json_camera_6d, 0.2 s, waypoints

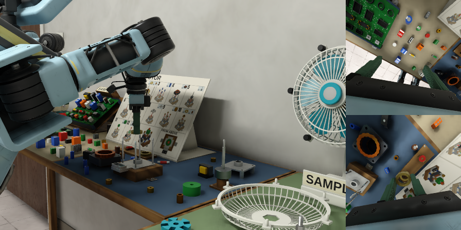R -121 47 1339, -1 99 17, -9 -17 98, 38. L -439 -55 1482, -2 99 17, 88 9 -47, 110. Base. Camera 371, 1 -99 -17
{"right": {"position": [-0.121, 0.047, 1.339], "rotation": [-0.996, 0.010, -0.093, -0.094, -0.172, 0.981], "gripper": 0.038}, "left": {"position": [-0.439, -0.055, 1.482], "rotation": [0.476, -0.143, 0.868, 0.879, 0.095, -0.466], "gripper": 0.110}, "base": [0.000, 0.000, 0.000]}

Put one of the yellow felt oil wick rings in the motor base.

{"right": {"position": [-0.116, 0.033, 1.291], "rotation": [-0.969, 0.030, -0.247, -0.248, -0.162, 0.955], "gripper": 0.038}, "left": {"position": [-0.439, -0.055, 1.482], "rotation": [0.476, -0.143, 0.868, 0.879, 0.095, -0.466], "gripper": 0.110}, "base": [0.000, 0.000, 0.000]}
